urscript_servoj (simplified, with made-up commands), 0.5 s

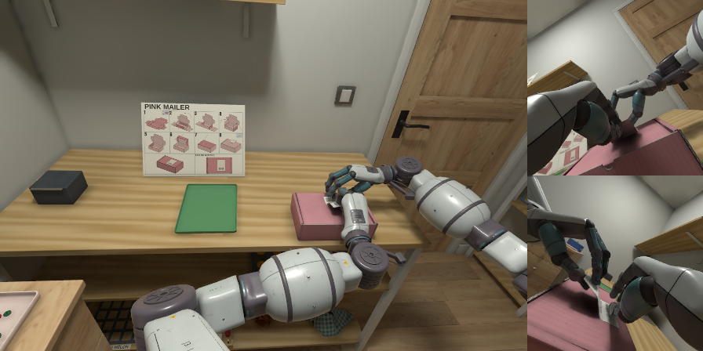R joints 73 27 -40 67 122 -69 -79, 817 -41 100, 3 67 -74, 2 74 67, 8, tips 21 47 152, 30 75 154, 6 75 155. L joints 71 30 -79 114 -41 -76 91, 741 -48 116, 83 -9 -55, -56 -4 -83, 0, tips 22 -48 153, 29 -67 155, 6 -68 154. Torso joints 470. Base. Camera 125 288 649, 82 -9 -56, -7 -100 6
right: servoj([1.2667, 0.4748, -0.6989, 1.1780, 2.1238, -1.1997, -1.3716])
right: rq_move(238)
right: set_thumb([0.021, 0.047, 0.152])
right: set_index([0.030, 0.075, 0.154])
right: set_middle([0.006, 0.075, 0.155])
left: servoj([1.2418, 0.5159, -1.3764, 1.9894, -0.7081, -1.3339, 1.5913])
left: rq_move(255)
left: set_thumb([0.022, -0.048, 0.153])
left: set_index([0.029, -0.067, 0.155])
left: set_middle([0.006, -0.068, 0.154])
set_torso([0.470])
set_base([0.000, 0.000, 0.0000])

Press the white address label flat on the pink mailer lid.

right: servoj([1.2645, 0.4705, -0.7020, 1.1688, 2.1205, -1.2012, -1.3778])
right: rq_move(185)
right: set_thumb([0.023, 0.022, 0.156])
right: set_index([0.030, 0.074, 0.155])
right: set_middle([0.006, 0.076, 0.155])
left: servoj([1.2439, 0.5151, -1.3746, 1.9870, -0.7056, -1.3321, 1.5918])
left: rq_move(211)
left: set_thumb([0.021, -0.035, 0.153])
left: set_index([0.029, -0.077, 0.154])
left: set_middle([0.005, -0.076, 0.154])
set_base([0.000, 0.000, -0.0002])
